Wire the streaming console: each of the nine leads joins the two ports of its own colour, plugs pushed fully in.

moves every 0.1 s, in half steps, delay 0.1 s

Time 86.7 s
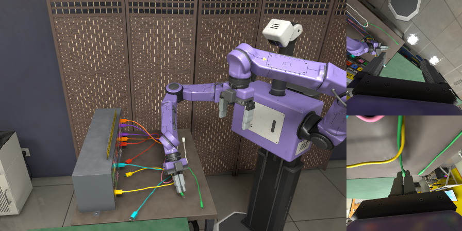C527 R510695456523579443593500537008e502630568 L553606446500600500560500420094e632568424

R461454483500570500500e502444493
R453466492500572500500e503454495
R448478500500572500500e503464495
R441488506500572500500e501480491
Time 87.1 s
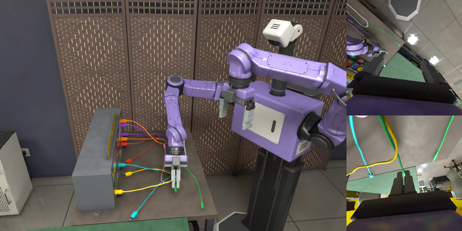C527 R503687454497579439600500495008e502620568 L553606446500600500560500420094e632568424

R438496511500572500500
R435498514498572501500
R436500516498572501500
R436500518500572500500
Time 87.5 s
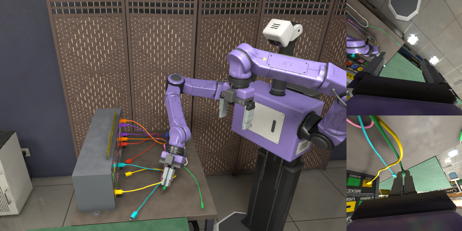C527 R492687456471579446588500453008e502617565 L553606446500600500560500420094e632567424

R436498518500572500500e502494460
R431498521500572500500e503494461
R422498524500572500500e503498457
R402500529500572500500e504500459
